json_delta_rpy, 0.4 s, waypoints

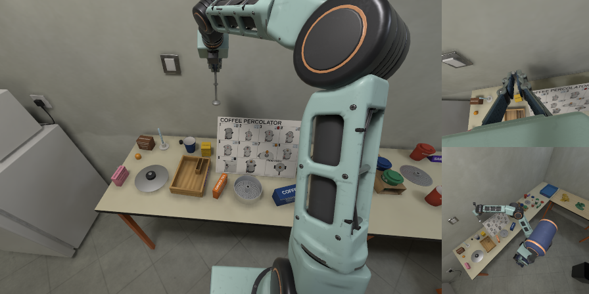R 727 192 502, 70 2 -72, 3 -100 0, 9. Base. Camera 2 139 771, 71 3 -71, 4 -100 0

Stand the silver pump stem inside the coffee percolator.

{"arm": {"position": {"x": -0.5, "y": -0.7, "z": 0.9}, "rotation": {"roll": -0.1, "pitch": -0.2, "yaw": 0.8}, "grip": 0.00}, "base": {"forward": -1.9, "left": -70.2, "turn_left": -0.4}}
